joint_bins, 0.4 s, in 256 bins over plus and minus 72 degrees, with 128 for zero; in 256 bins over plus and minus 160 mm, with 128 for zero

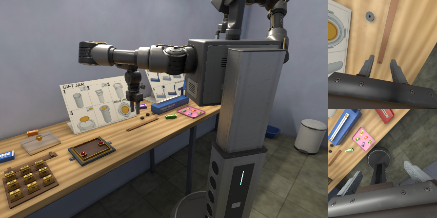R joints 143 26 -90 121 -84 53 -173, 352 -156 477, 0 0 -100, 0 -100 0, 110. L joints 106 73 -122 137 -75 -9 92, 318 421 111, 0 -1 -100, -86 -50 0, 43. Torso joints 775. Base. Camera -726 508 563, 89 -23 -39, -24 -97 1

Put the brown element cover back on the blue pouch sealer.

128 128 128 128 128 128 129 255 118 129 126 123 136 119 121 99 128 128 128 128
